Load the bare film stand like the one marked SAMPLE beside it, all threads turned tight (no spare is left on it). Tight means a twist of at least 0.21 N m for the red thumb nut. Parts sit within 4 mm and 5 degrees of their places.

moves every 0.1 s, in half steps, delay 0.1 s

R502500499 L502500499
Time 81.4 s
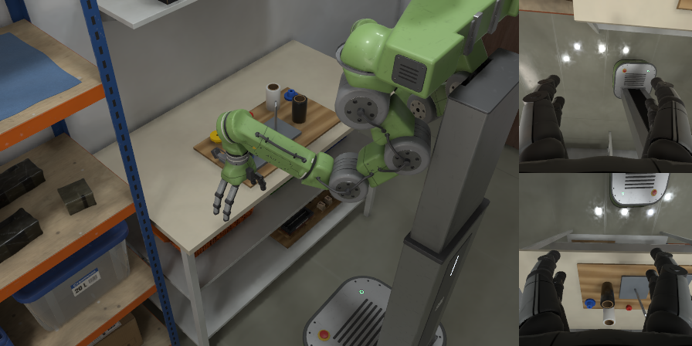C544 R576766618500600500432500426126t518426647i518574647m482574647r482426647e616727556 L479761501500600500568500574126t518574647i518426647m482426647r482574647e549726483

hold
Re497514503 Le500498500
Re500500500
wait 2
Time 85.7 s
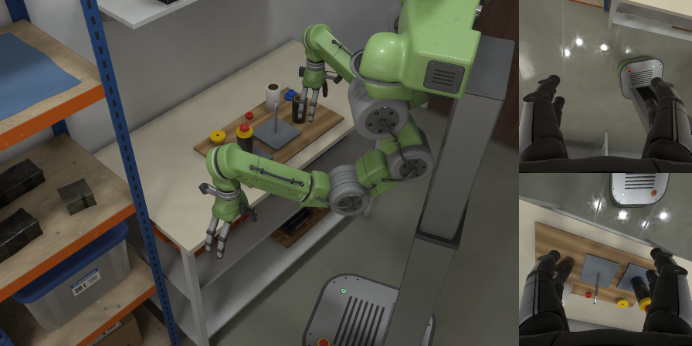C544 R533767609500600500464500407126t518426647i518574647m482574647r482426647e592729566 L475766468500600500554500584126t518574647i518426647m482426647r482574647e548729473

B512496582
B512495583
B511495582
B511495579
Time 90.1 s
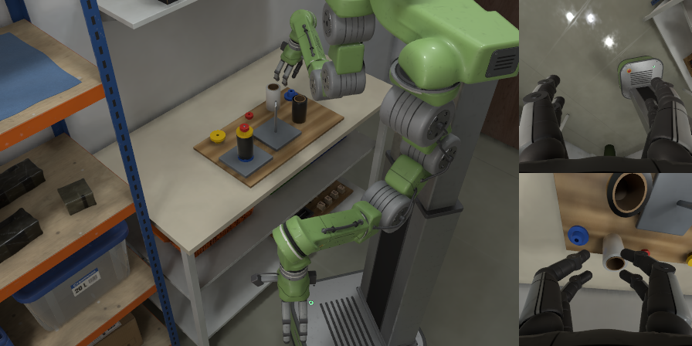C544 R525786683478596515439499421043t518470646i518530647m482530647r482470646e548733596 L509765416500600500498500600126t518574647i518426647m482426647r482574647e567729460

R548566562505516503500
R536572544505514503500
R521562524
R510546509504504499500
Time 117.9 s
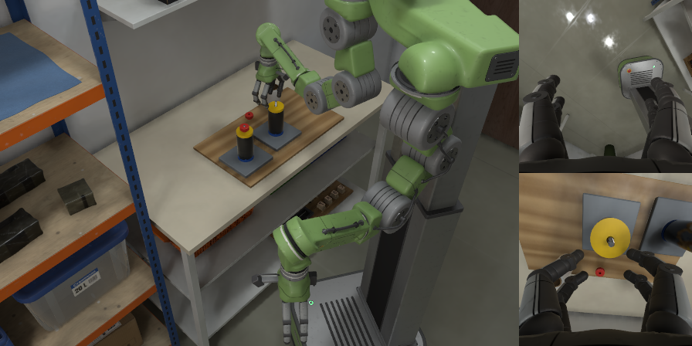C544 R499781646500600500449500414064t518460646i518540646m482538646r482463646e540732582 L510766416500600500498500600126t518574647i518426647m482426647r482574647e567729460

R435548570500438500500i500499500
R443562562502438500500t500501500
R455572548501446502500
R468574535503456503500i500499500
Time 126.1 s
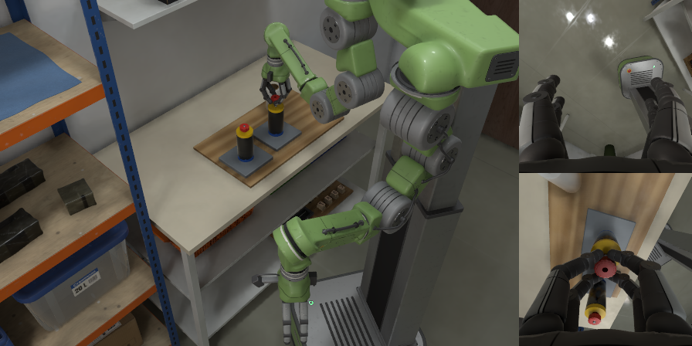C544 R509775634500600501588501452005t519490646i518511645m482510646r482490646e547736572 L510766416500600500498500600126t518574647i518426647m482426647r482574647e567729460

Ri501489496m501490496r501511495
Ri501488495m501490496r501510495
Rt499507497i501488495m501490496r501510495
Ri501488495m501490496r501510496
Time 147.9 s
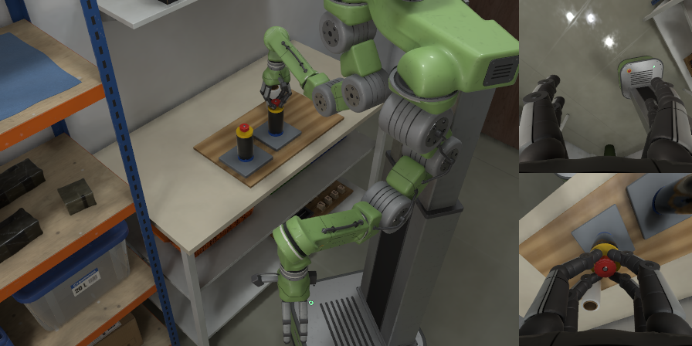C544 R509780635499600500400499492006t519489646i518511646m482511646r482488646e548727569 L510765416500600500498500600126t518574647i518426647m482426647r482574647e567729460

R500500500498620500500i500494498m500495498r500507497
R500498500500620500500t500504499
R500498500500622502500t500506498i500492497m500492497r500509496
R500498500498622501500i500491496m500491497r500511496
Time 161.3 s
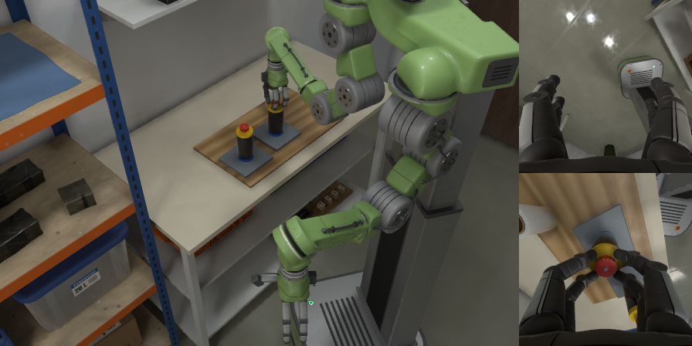C544 R509780635499600500565501424023t518480647i518520646m482519647r482481647e547739571 L509765416500600500498500600126t518574647i518426647m482426647r482574647e567729460

R502498500502390500500
R502500499502430500500
R502500499500474500500
hold
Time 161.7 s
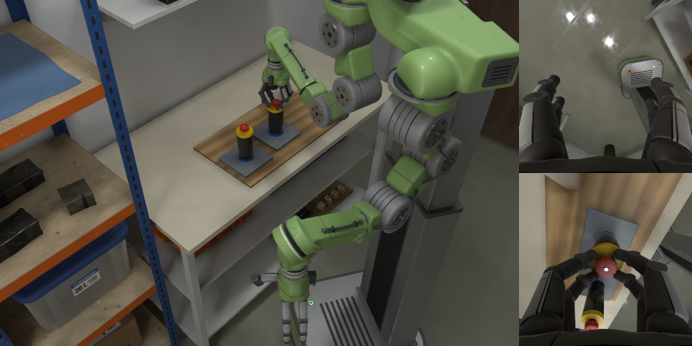C544 R509780635499600500590501457023t518480647i518520646m482519647r482481647e547741572 L509765416500600500498500600126t518574647i518426647m482426647r482574647e567729460

hold
Rt500503500i500498500m500497500r500503500
R502498500500502500500t500505500i500496500m500495500r500505500
R502498500500506500500t500505500i500496500m500495500
R502500500500512500500t500505500i500496500m500495500r500505500
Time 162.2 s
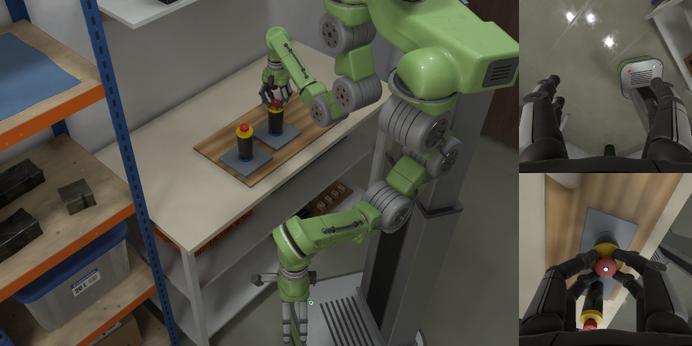C544 R509780635499600500589501454015t518485647i518516646m482515647r482485647e547741572 L509765416500600500498500600126t518574647i518426647m482426647r482574647e567729460

R502500500500528500500i500496500
R502500499500548500500t500503499i500496499m500496499r500504499
R500500498500578500500t500506497i500491496m500489495r500510496
R500500500500602500500
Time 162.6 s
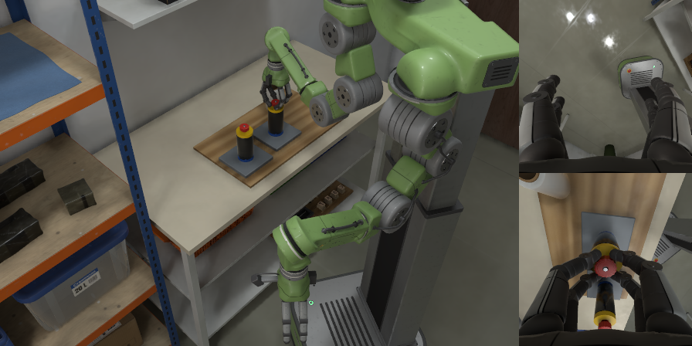C544 R509781635499600500568501427010t519487646i518513646m482513646r482488646e547739571 L509765416500600500498500600126t518574647i518426647m482426647r482574647e567729460

R500498500498614500500i500494498m500492497r500506498
R502498500498618501500t500508497i500491497m500490496r500508496
R502498499500618502500t500511495i500487494m500486494r500512494
R502498499500616500500i500485493m500485493r500513493e503488497
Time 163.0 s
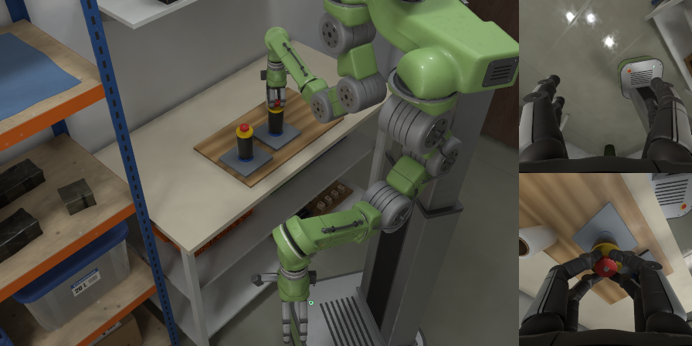C544 R509781635499600500481500402005t519490645i518511645m482510645r482490645e548735570 L509765416500600500498500600126t518574647i518426647m482426647r482574647e567729460

R500498498498616500500i500486494m500485493r500513494
R500496500498618500500t499508496i500488495m500487494
R500496500498618501500
R500496500500618502500
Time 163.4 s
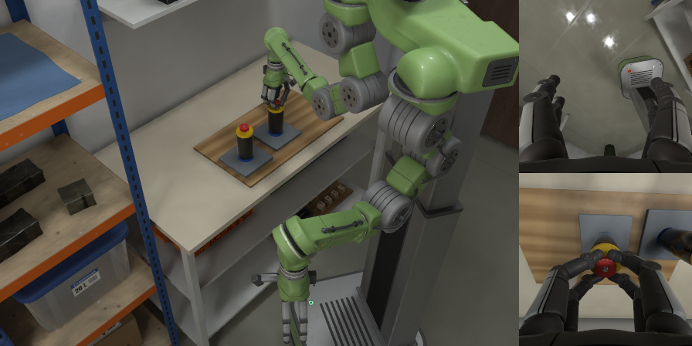C544 R509781635499600500419499441004t519490645i518511645m482509645r482491645e548732570 L509765416500600500498500600126t518574647i518426647m482426647r482574647e567729460

R500496500500618500500
R500496500498618500500t499508497i500489495r500512495
R500496500498618501500
R500498500500618502500e500486498
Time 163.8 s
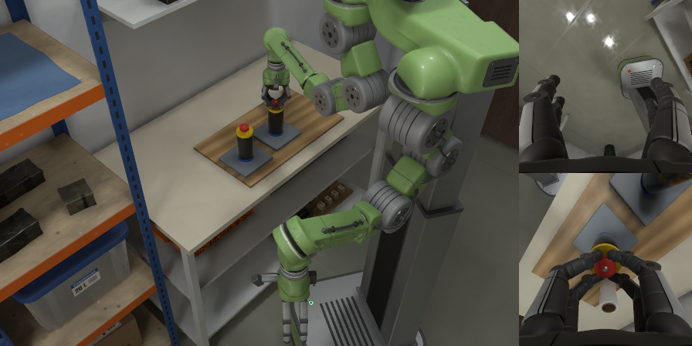C544 R509781635499600500403499523005t519490645i518510645m482509645r482490645e548727569 L510765416500600500498500600126t518574647i518426647m482426647r482574647e567729460

R500498498500618500500
R500498498498616500500t499507497i500490496m500489495r500511495e500492500
R500498500498616501500i500491496m500490495
R500498500500618502500m500490496r500510496
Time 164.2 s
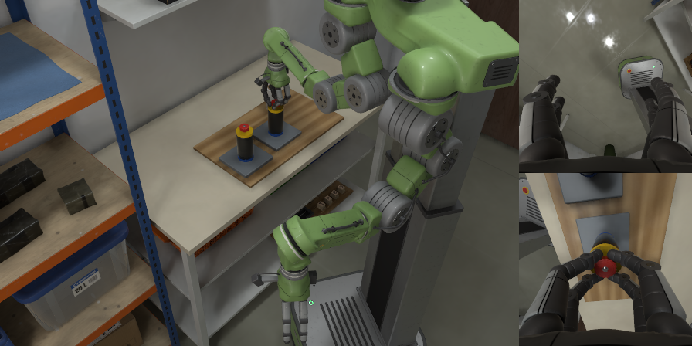C544 R509781635499600500453500588005t519489645i518510645m482509645r482490645e548725569 L510765416500600500498500600126t518574647i518426647m482426647r482574647e567729460

R500498498500618500500t500507497i500492496r500509496
R500498500498618500500
R500498500498618501500t500506498i500493497m500491496
R500498500500618502500
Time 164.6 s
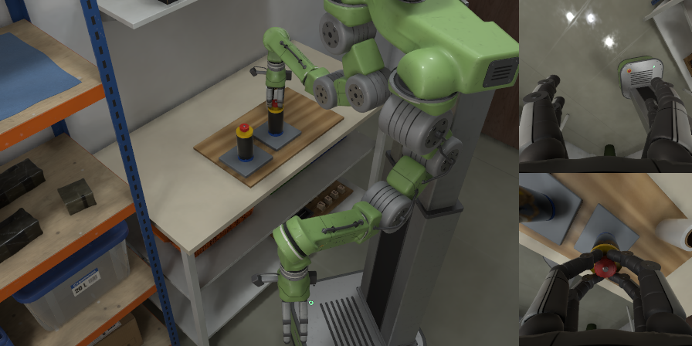C544 R509781635499600499545501589004t519489646i518509644m482510645r482492645e549720569 L510765416500600500498500600126t518574647i518426647m482426647r482574647e567729460

R500498500500618500500t499507497i500493497m500489495r500509496
R500500500500490500500m500489496r500508497
hold
R502498500
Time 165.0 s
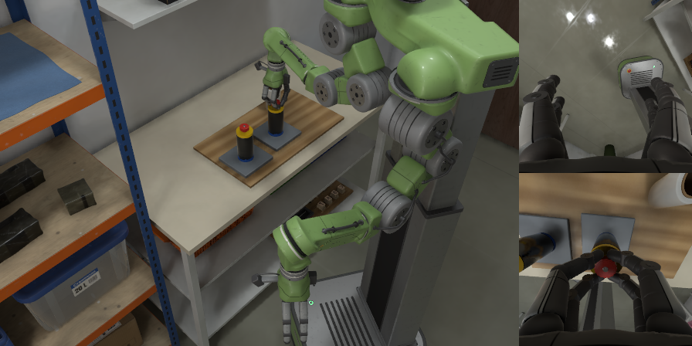C544 R509781635499600499551501586003t519492645i518511645m482508645r482490645e549720569 L510765416500600500498500600126t518574647i518426647m482426647r482574647e567729460

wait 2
Rt499505498
R500496500t499499500i500497499m500498499r500503498
Rt499485502i500512501m500514501r500488501
R500496500t499473502i500524502m500527502r500475502
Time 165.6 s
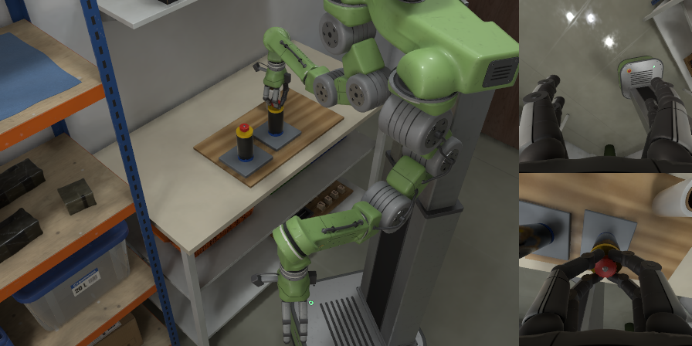C544 R509781635499600499551501586015t519485646i518515645m482512645r482486646e549720569 L510765416500600500498500600126t518574647i518426647m482426647r482574647e567729460

R500494500t499472501i500527501m500530501r500472501
R502494499m500523500r500480500
R502486499t500493500i500509500m500510500
R502474500r500497500
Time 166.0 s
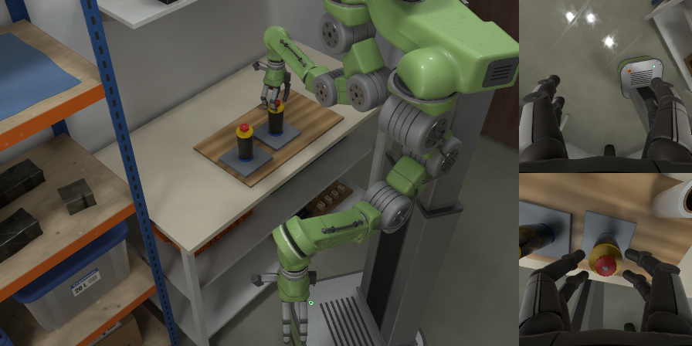C544 R509778635499600500551501586061t519462647i518538647m482539646r482462646e549719569 L509766416500600500498500600126t518574647i518426647m482426647r482574647e567729460

R499458506
R494446515
R484454531
R474474545
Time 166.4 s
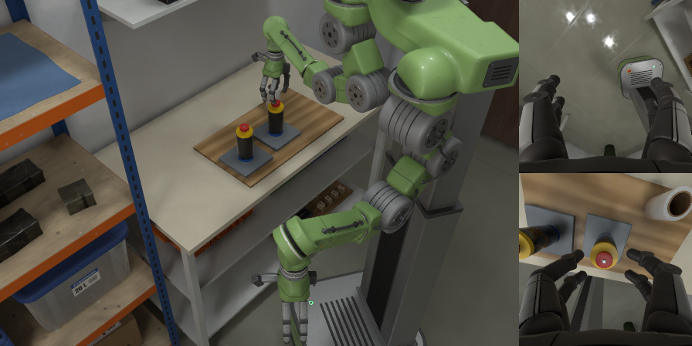C544 R507770638499600500551501586061t519462647i518539647m482538647r482461647e546717573 L510766416500600500498500600126t518574647i518426647m482426647r482574647e567729460

R474490545
R479496536
R491498518
hold
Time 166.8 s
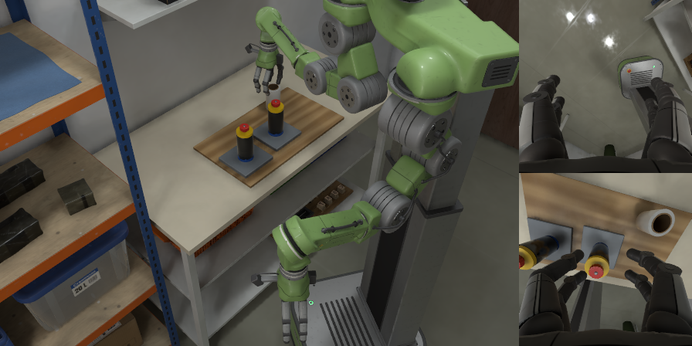C544 R502769646499600499551501586061t519462647i518539647m482538647r482462647e542716580 L509765417500600500498500600126t518574647i518426647m482426647r482574647e567729460

hold
R502498499
hold
hold
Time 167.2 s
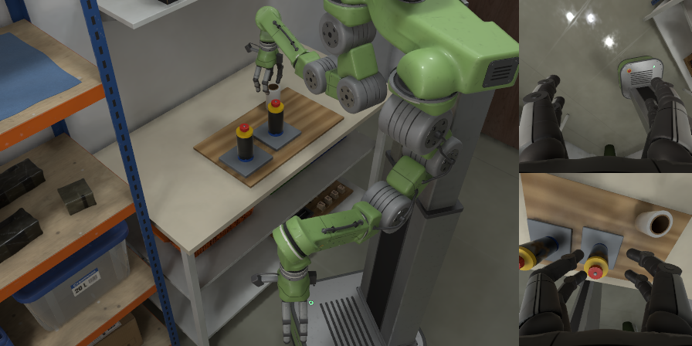C544 R502768645499600499551501586061t519462647i518539647m482538647r482462647e542716580 L510766416500600500498500600126t518574647i518426647m482426647r482574647e567729460

hold
hold
hold
hold
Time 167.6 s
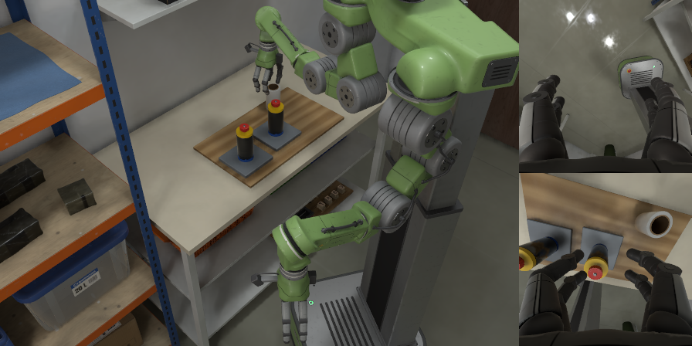C544 R502768646499600499551501586061t519462647i518539647m482538647r482462647e542716580 L509765416500600500498500600126t518574647i518426647m482426647r482574647e567729460

hold
hold
hold
hold
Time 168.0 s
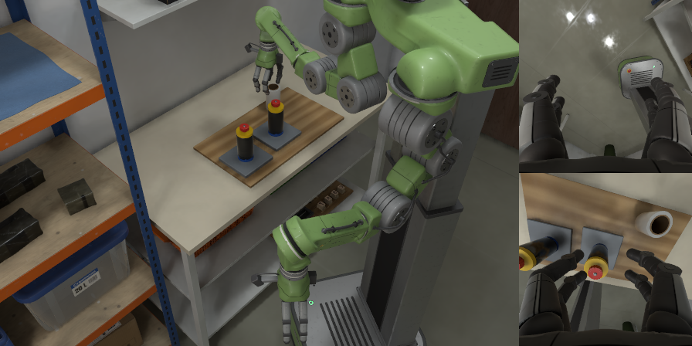C544 R502768646499600499551501586061t519462647i518539647m482538647r482462647e542716580 L509765416500600500498500600126t518574647i518426647m482426647r482574647e567729460

hold
hold
hold
hold
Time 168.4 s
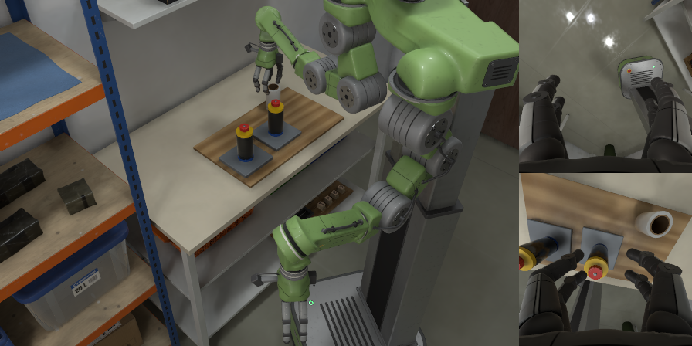C544 R502768646499600499551501586061t519462647i518539647m482538647r482462647e542716580 L509765416500600500498500600126t518574647i518426647m482426647r482574647e567729460

done
